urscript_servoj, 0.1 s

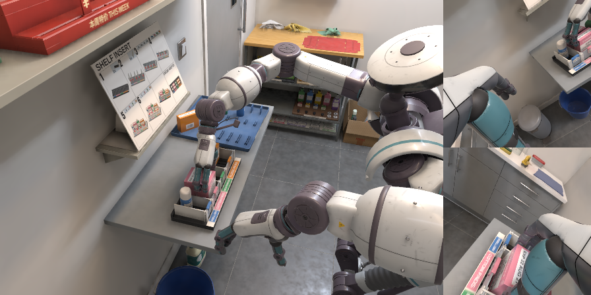R joints 127 22 -100 93 114 -49 -30, 695 152 121, -1 -1 -100, -4 100 -1, 83, tips 21 5 154, 30 109 155, 5 109 155. L joints 77 129 -46 135 101 -42 21, 438 506 262, 0 0 -100, -100 0 0, 119, tips 22 14 152, 30 -130 154, 6 -130 154. Torso joints 394. Base. Camera 342 1014 972, 26 -75 -61, -95 -33 0
servoj([2.2110, 0.3876, -1.7418, 1.6152, 1.9816, -0.8618, -0.5285]) # right
rq_move(77) # right
set_thumb([0.021, 0.005, 0.154]) # right
set_index([0.030, 0.109, 0.155]) # right
set_middle([0.005, 0.109, 0.155]) # right
servoj([1.3505, 2.2470, -0.7980, 2.3595, 1.7661, -0.7389, 0.3610]) # left
rq_move(0) # left
set_thumb([0.022, 0.014, 0.152]) # left
set_index([0.030, -0.130, 0.154]) # left
set_middle([0.006, -0.130, 0.154]) # left
set_torso([0.394])
set_base([0.000, 0.000, 0.0000])

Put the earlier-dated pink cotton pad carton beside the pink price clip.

rq_move(52) # right
set_thumb([0.021, 0.000, 0.153]) # right
set_index([0.030, 0.115, 0.155]) # right
set_middle([0.005, 0.116, 0.155]) # right
set_base([0.000, 0.000, 0.0001])
